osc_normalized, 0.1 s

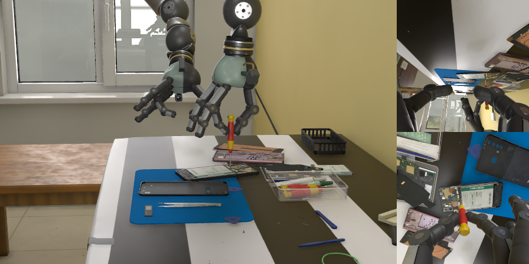R 440 89 797, -7 0 -100, -94 -32 7, 5, tips 0 -13 144, 23 78 145, 0 10 146, -23 78 145. L 347 263 786, 0 -71 -70, 100 0 0, 29, tips 0 25 129, 23 -102 129, 0 -22 131, -23 -103 129. Base. Camera 307 -1061 1051, 6 97 -22, 100 -6 0

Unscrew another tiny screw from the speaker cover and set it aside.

[0.001, -0.001, -0.009, 0.000, 0.000, 0.000, 1.00, 0.000, 0.000, 0.000, 0.000, 0.000, 0.000, 0.000, 0.000, 0.000, 0.000, 0.000, 0.000, 0.000, 0.000, 0.000, 0.000, 0.000, 0.000, 0.54, 0.000, 0.000, 0.000, 0.000, 0.000, 0.000, 0.000, 0.000, 0.000, 0.000, 0.000, 0.000, 0.000, 0.000, 0.000]
